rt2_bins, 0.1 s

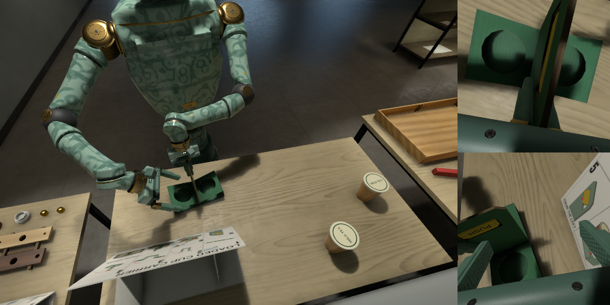R 530 -154 190, 15 72 -67, 98 -20 0, 110. L 417 -89 118, 34 1 -94, 1 -100 -1, 4. Base. Camera 929 -121 826, -60 23 -77, 38 93 -1

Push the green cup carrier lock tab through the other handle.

0 128 128 128 128 128 128 0 128 128 132 128 128 128 243 128 128 128
